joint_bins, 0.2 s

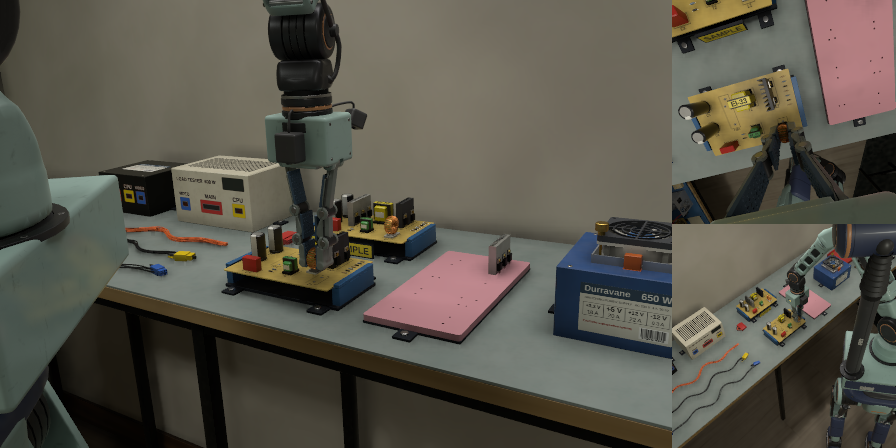R joints -48 40 11 110 -13 31 15, 279 386 72, -1 0 -100, 80 -60 0, 14. Torso joints 407. Base. Camera 266 -428 350, 5 96 -28, 100 -7 -5

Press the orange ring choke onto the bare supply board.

128 129 128 128 128 127 128 0 128 128 128 128
